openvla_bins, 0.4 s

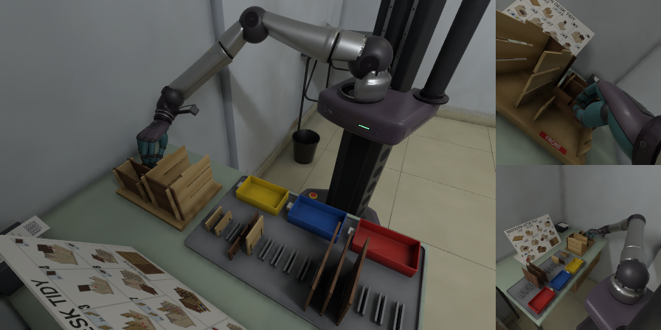R -293 -7 782, -6 96 27, -32 24 -92, 0, tips 19 50 119, 21 65 127, 4 61 126, -10 40 66, -22 39 60. Base. Camera 558, -5 -75 -66

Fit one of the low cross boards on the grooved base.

128 129 129 128 128 128 0 128 128 128 128 128 128 128 128 128 128 128 128 128 128 128 128 128 128
